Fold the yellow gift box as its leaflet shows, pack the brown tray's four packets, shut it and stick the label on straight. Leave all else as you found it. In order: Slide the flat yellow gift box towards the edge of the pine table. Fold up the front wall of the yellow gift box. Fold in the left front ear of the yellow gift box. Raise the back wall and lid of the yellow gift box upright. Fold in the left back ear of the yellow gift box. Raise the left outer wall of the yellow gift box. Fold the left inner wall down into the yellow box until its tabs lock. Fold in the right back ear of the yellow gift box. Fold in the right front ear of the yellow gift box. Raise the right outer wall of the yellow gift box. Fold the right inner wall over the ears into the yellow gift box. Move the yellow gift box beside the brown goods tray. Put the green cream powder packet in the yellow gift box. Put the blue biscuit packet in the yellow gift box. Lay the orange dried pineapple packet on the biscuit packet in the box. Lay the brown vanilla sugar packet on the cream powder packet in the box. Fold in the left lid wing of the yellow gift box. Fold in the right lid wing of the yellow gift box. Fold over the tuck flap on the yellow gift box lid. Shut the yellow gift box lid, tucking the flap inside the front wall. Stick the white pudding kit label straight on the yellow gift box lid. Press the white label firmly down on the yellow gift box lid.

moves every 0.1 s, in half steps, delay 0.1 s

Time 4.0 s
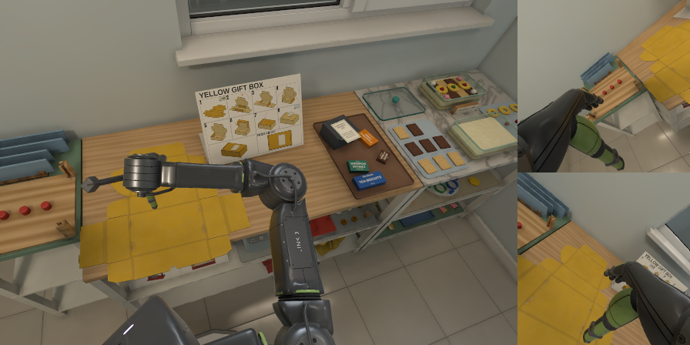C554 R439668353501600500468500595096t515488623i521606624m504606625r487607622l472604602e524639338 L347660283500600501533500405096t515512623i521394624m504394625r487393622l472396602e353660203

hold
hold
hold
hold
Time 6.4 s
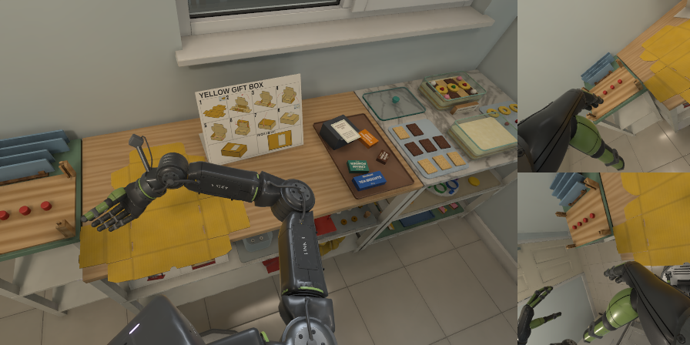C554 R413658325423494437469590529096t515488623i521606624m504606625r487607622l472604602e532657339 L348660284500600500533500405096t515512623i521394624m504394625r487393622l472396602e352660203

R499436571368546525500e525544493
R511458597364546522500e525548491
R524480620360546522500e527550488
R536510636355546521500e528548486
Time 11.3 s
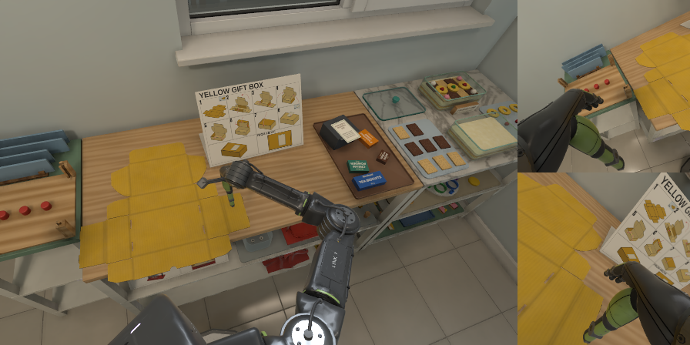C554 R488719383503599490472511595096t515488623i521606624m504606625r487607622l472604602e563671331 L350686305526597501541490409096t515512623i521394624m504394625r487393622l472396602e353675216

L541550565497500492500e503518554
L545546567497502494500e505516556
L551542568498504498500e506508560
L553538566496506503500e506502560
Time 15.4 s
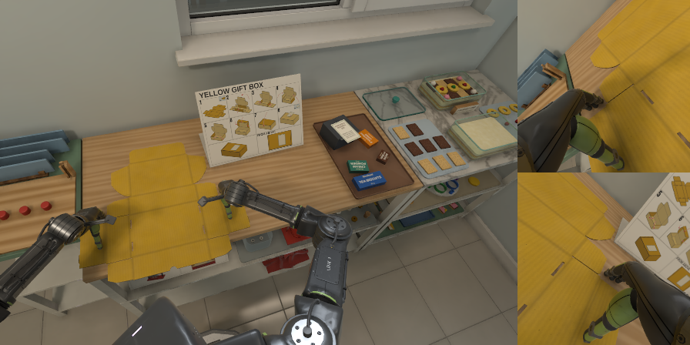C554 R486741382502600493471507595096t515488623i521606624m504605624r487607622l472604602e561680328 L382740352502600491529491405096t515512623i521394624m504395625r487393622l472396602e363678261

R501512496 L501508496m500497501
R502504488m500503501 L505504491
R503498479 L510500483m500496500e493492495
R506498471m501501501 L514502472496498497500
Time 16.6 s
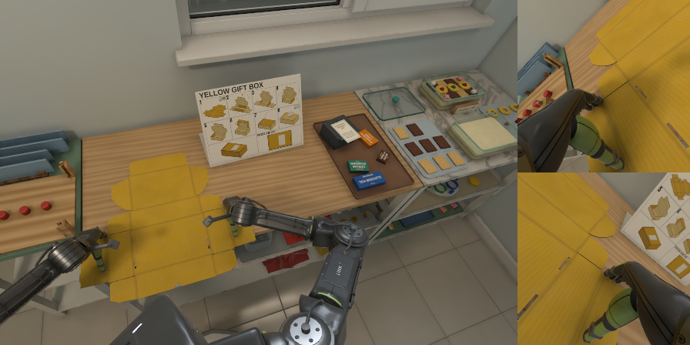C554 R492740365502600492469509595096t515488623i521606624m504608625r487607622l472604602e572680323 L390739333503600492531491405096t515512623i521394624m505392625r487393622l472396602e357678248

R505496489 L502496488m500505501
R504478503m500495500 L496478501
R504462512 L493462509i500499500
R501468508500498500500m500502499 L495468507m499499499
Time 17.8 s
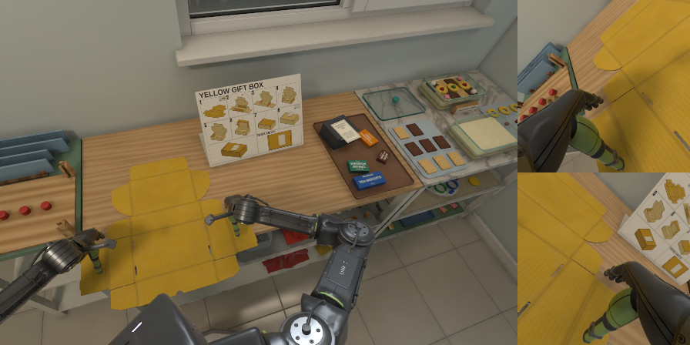C554 R493735364503599490468510594096t515488623i521606624m504606626r487607622l472604602e574677323 L390734331504599490531489406096t515512623i521394624m504394625r487393622l472396602e357678246

Le519546491
Le523548493
L500498500e525550493
Le530552496
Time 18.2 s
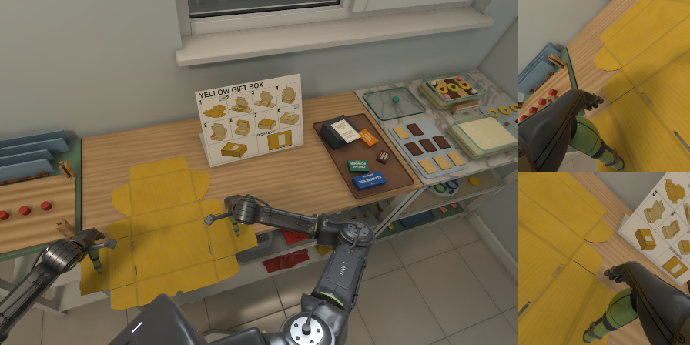C554 R493735364503599490468510594096t515488623i521606624m504606626r487607622l472604602e574677323 L390734331504599490531489406096t515512623i521394624m504394625r487393622l472396602e361689244

L502498500e534554496
L502498500502502500500e536550497
L502496500e540550499
R500498498 L502496498t500498501i500502501m500502500r500502500l500502501e544550500
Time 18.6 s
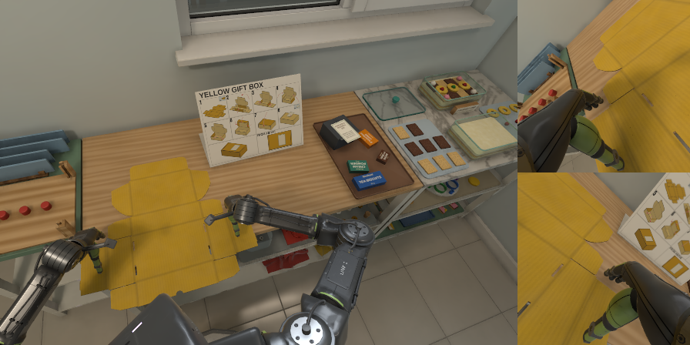C554 R493735364503599490468510594096t515488623i521606624m504606626r487607622l472604602e574677323 L390734331504599490531489405096t515512623i521394624m504394625r487393622l472396602e368700243

R472496488502482502500 L504486469520498501500t500488501i500512501m500512500r500512500l500509505e524540449
R436492474504456503500 L507472432546498500500t500488501r500512500e489514368
R419490466506446503500 L513468414556496493500t500488501i500512500m500512500r500512500l501507503e466474335
R421492466506448503500 L521476417552494479500i500511500m500512500r500512500l501511503e463442341
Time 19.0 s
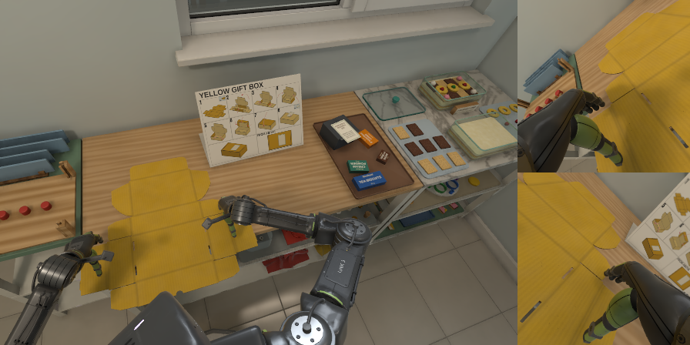C554 R486734362503600492454508588096t515488623i521606624m504606626r487607622l472604602e571677324 L391731325503600506532505405084t515504624i521405626m504404625r488403622l472403606e372708230

R430496473504450503500 L527488428544494470500i500512500m500512500r500512500l500512502e476430362
R439500480504454501500 L534494435538496463500t500497498i500511500m500512500r500512500l499510500e493436382
R443502481504456501500 L537498441533496459500t500492499i500505500m500505500r500505500e521462394
R443504479503456504500 L537502443531496458500t500490500i500504500m500504500r500504500e557498396
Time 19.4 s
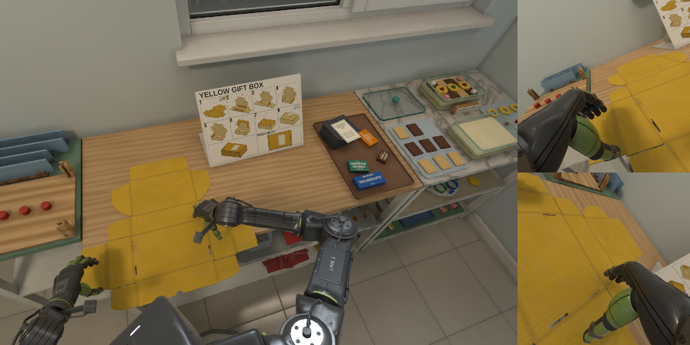C554 R470733356504600497424504565096t515488623i521606624m504606626r487607622l472604602e563678328 L396727310520589540539530413062t515496625i521419625m504419626r488418622l473419610e367695199

R434504476503450504500 L542504432534494449500t500498500e600518384
R421506470504440501500 L548508421539494440500t500499500
R413506469506434503500 L559518424535500431500t500496500
R411506469504432503500 L568528435528512424500
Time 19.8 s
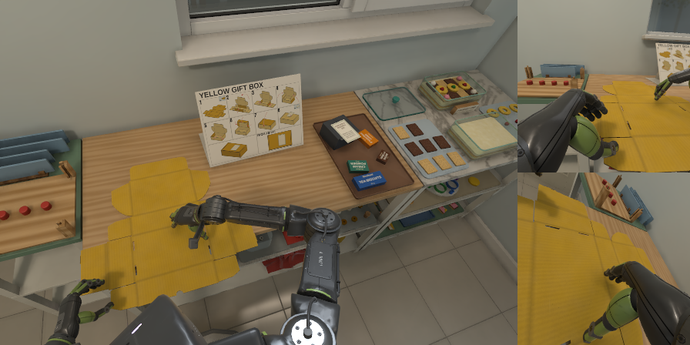C554 R455735350503600501405502531096t515488623i521606624m504606626r487607622l472604602e552678332 L406728296548563562555534423051t515489625i521423625m504423626r488422622l472420609e386696174

R412508471504432503500 L573534444524520418500t500492499i500504499m500502499
R412508473506432503500 L574536448522522420500t500498500i501500500m501500500e496514515
R441514481504454501500 L570548465518520439500i500499500
R479520493502482502500 L567566485515516462500m500499500
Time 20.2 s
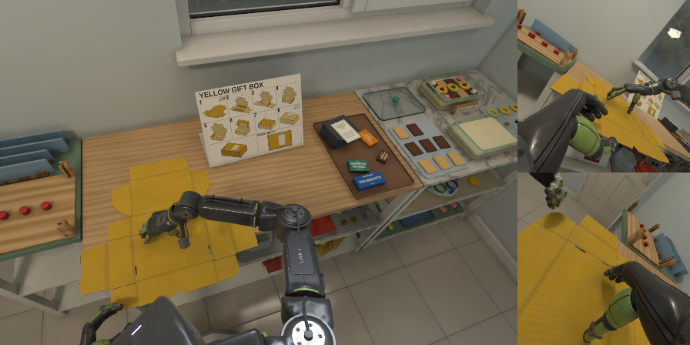C554 R435737344499600505402500480096t515488623i521606624m504606626r487607622l472604602e532679334 L423733283578512562560514421043t515482624i521425625m504424625r488422622l472420609e392697170

R504526497 L564574508513510476500
R506524499 L560572526510508485500
R504516501 L545550555507506491500
L526520577
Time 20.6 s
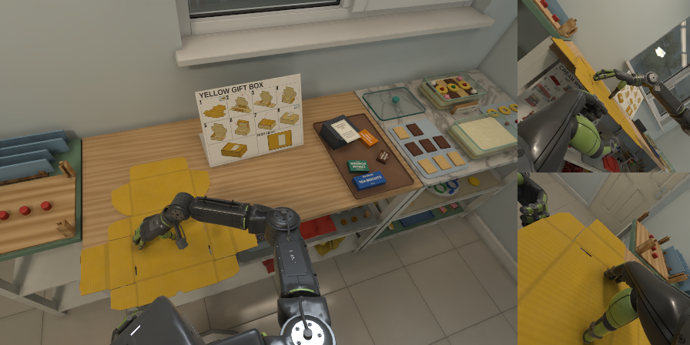C554 R432741343497600505404499472096t515488623i521606624m505606625r487607622l472604602e528682333 L436748283583488555556509418046t515484625i521423625m504423625r488422622l472420609e398712182

L514480559497500504500
Rm499500501 L511448519491498511500
L507430505488492516500
L504422514484488518500
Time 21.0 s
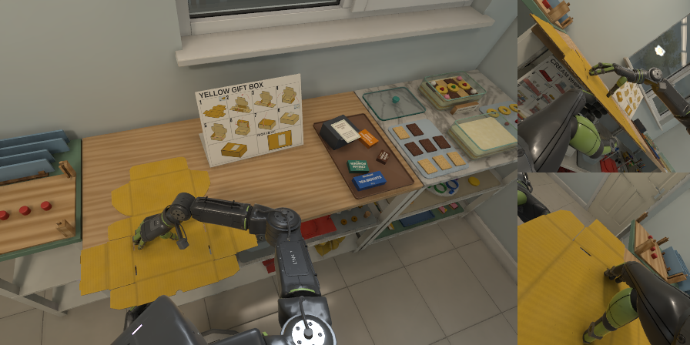C554 R432741343496600505404498472096t515487623i521606624m505606625r487607622l472604602e529682333 L441746294583490555556508417046t515484625i520423625m504423625r488422622l472420609e400716187

Rt500502501 L499422524482486516500
Rt501503501m499502500 L496424533479486511500i502500500
Rm499503500 L492432547470488502500
Rt502504501 L486440560457492496500i503499501
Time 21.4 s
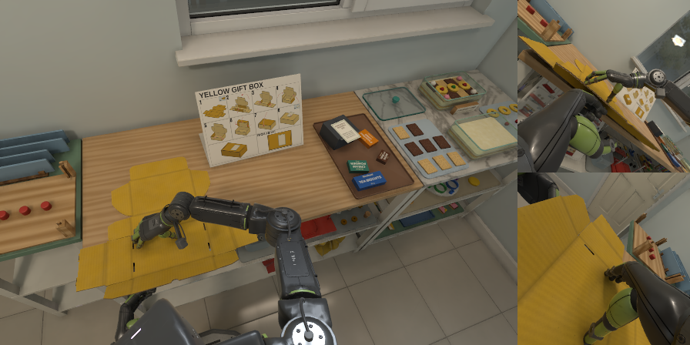C554 R431739343496600506404498472096t513485622i521606624m504605625r487607622l472604602e528681333 L441731298577507563563503422045t515484625i520424625m504423625r488422622l472420609e404712179

Rt503504502m499503501 L483454571448496491500i503497501e474538576
Rt503504502 L480468577442498489500i502497501e445542620
Rm501502501 L476486582438500492500i500498500e438540655
R504514497t503501500m502501500 L477504584435500496500i499500500m501496501e446528676
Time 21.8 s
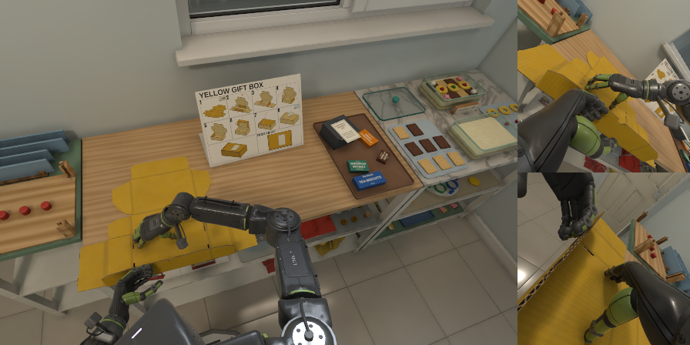C554 R432741343497600506404499473096t514489623i521606624m502608625r487607622l472604602e528682333 L437722312575525561566470431045t515484625i523423626m503426625r488422622l472420609e400719194

Rm502500500 L484510565450500501500
Rm503499500 L492504531476502501500m501495501
L484486498490502499500m501495501
Rm502499501 L462456473490504497500m501494501
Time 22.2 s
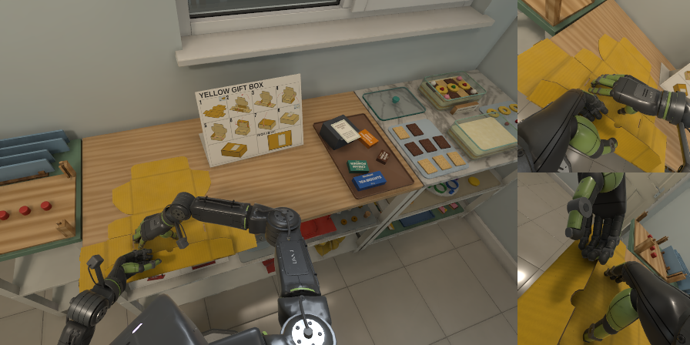C554 R432741344496600506404498473096t516488623i521606624m503608625r487607622l472604602e528682333 L434723324576542549565447446045t515484625i522423626m504425625r488422622l472420609e393723221

Rm503498501 L440442461491506495500
L428444457495510495500m500498500
Rt501501501m503498502 L422458458506514497500m499502500
Rm503497502 L416474461519516504500
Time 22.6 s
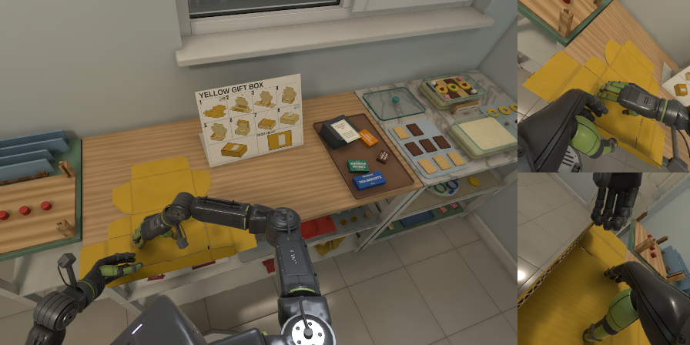C554 R432741344496600506404498473096t516488623i521606624m503608625r487607622l472604602e528682333 L423712316579543543561442446048t515484625i522423626m505420626r488423622l472421609e381716218

L414492461530516510500
L412506463536514515500e511470400
Rt500501500 L430510473530510516500
L466506488515504510500
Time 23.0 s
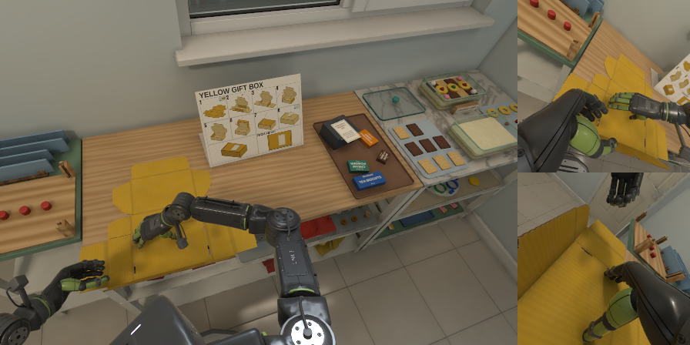C554 R432741344496600506404498473096t516488623i521606624m504607626r487607622l472604602e529682333 L404710308582540541557458429046t515484625i522423626m504422626r488423622l472420609e377706198

hold
Rm503497500
Rt500502500 L502498500
hold
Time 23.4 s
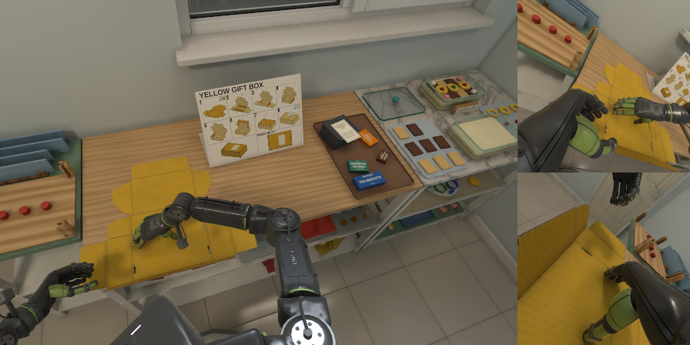C554 R432741344496600506404497473096t516488623i521606624m504607625r487607622l472604602e529682333 L399711306581541543557466425046t515484625i522423626m504422626r488423622l472420609e378705194

Rt500503501
Rt500504501
Rt500505501m502496502
hold
Rt500505501
Rt500503500m502495501
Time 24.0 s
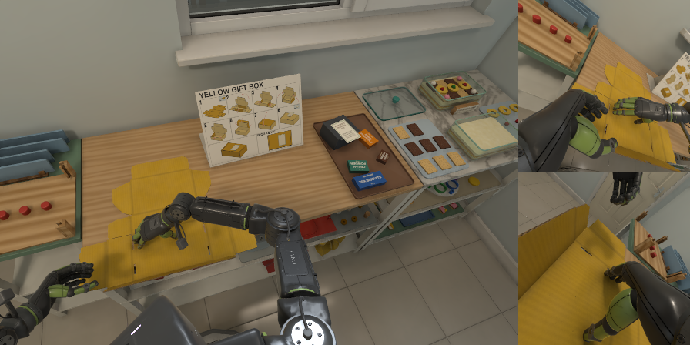C554 R432741344496600506404498473096t516490623i521606624m504608625r487607622l472604602e528682333 L399711306581541543557466425046t515484625i522423626m504422626r488423622l472420609e378705194

hold
Rt499503500m502494501
Rt499504501
hold
Rm502494502
hold
Rm502494502
Rt500503501
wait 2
Rm502494501
hold
Rt500503500m502494501
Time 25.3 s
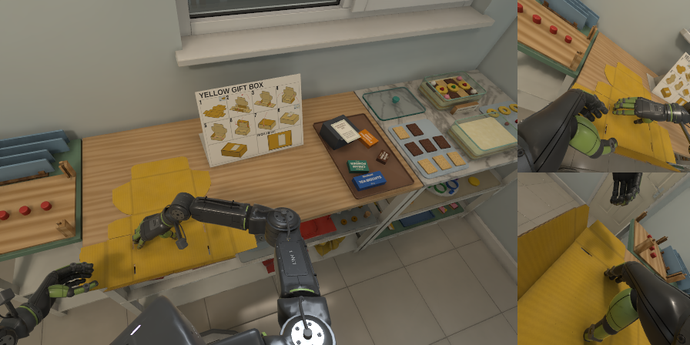C554 R431741344496600506404498473096t515489623i521606624m504607625r487607622l472604602e528682333 L399711306581541543557466425046t515484625i522423626m504422626r488423622l472420609e378705194

hold
hold
hold
hold
hold
Rm502493502
hold
hold
Rm502493501
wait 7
R508494497 L492518497509504505500t500504500i499496500m500496500r500495500l500496500
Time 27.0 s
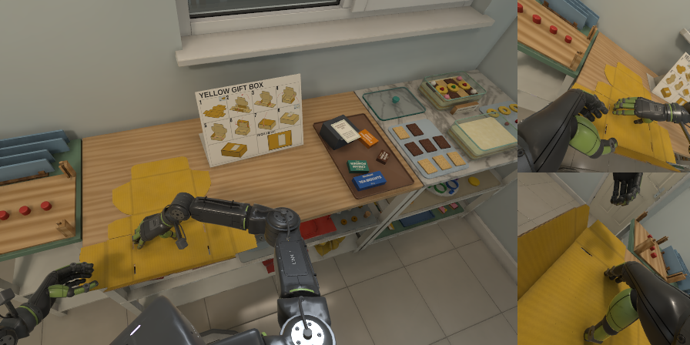C554 R431741343496600506404498473096t515490622i521606624m504606625r487607622l472604602e528682333 L399711306581541543557466425046t515484625i522423626m504422626r488423622l472420609e378705194

R514476498 L479538493517506510500t500513500i499487500m500487500r500486500l501489500
R540476511t500498501e533482508 L474544489522506511500
R569488521500502500500t500496500m499504499e561486504 L476544487522508513500i500492499
R586496527500504500500t500497500m498506499e572494499 L476544487522508513500m500498499l500497499
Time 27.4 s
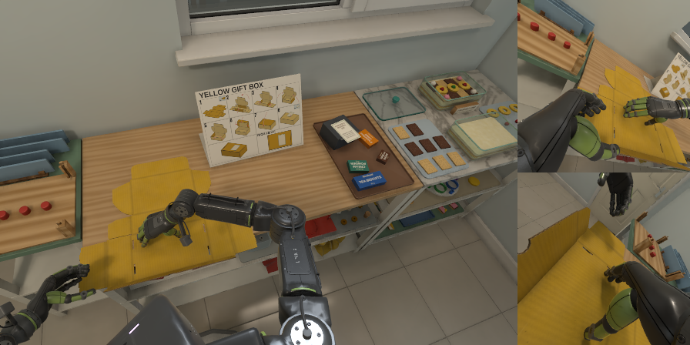C554 R437738345498600506404500473096t515490623i521606624m506600626r487607622l472604602e532680334 L394719305580541544555479419070t515495625i521411626m504410626r487410622l473410609e383707190

R580502526e566496495 L479542491520506514500
R548518516500502500500 L496536497518506512500
R517530504 L515530504513508510500
R502522500 L538520513509508507500
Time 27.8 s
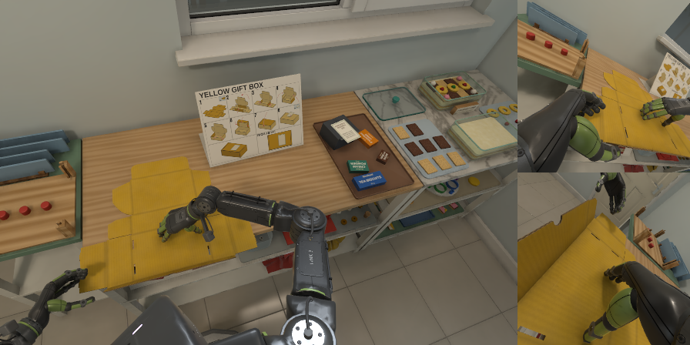C554 R451741349498600506403499475096t515488623i521606624m504606625r487607622l472604602e545680333 L392728303579542546552496415073t515497625i521409625m504409625r487409622l473407608e389711189

R502512500 L551512522506508503500
L536506544502508502500
Rm499502501 L514504565500506502500
L504500574500504502500
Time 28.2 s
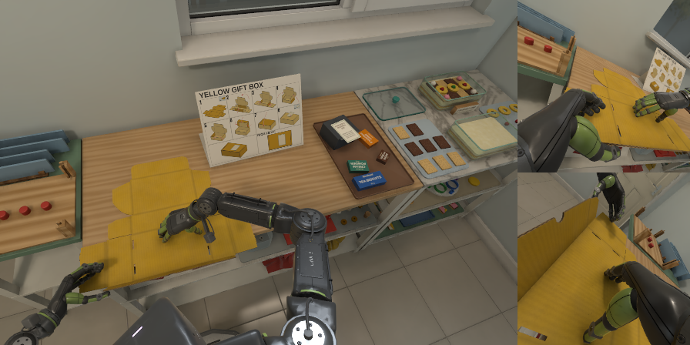C554 R451741349496600506403498475096t515487623i521606624m504606625r487607622l472604602e545681333 L399731311580542542547500412073t515497625i521409625m504409625r487409622l473407608e392716194

R502510500499500496500 L506500574500504500500
L527500565500512500500
L550498556500518500500
Rm499503500 L563498546500518500500
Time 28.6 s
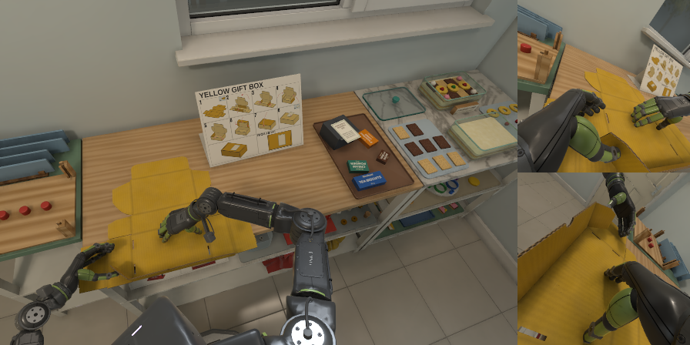C554 R450741349496600505403498475096t515487623i521606624m504605625r487607622l472604602e545681333 L404731325583542536540500408074t515498624i521409625m504409625r487409622l473407608e388719210

L570500539498516502500t501498500
L571498531500512502500
L566498526500508500500
Rt500501500 L542498513
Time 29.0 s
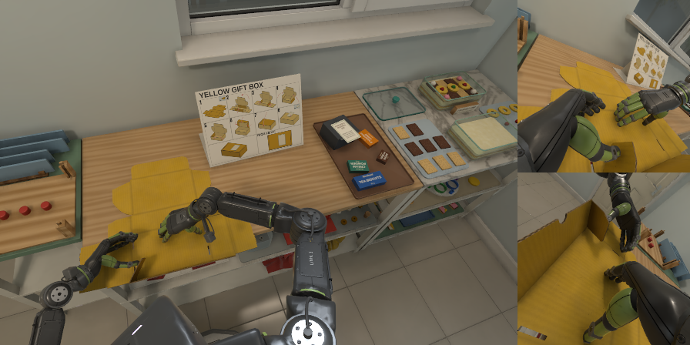C554 R451741349496600505403498475096t515488623i521606624m505606625r487607622l472604602e545681333 L418731333587542526529500404072t515496624i521409625m504409625r487409622l473407608e389721222

Rm498503501 L515498504
hold
hold
Lt500501500
hold
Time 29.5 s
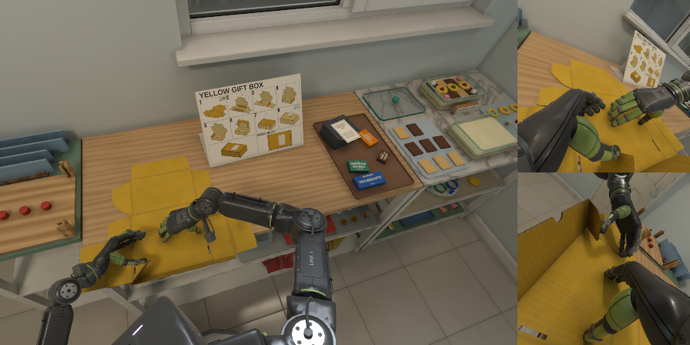C554 R451741349496600505403497474096t515488623i521606624m504606626r487607622l472604602e545681333 L422731334587542526528500404072t515496624i521409625m504409625r487409622l473407608e391722224

Rm498503500 L498500500
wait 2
L500500500
Lt499501500
Rt500502500
Lt499502500
Rt500503500
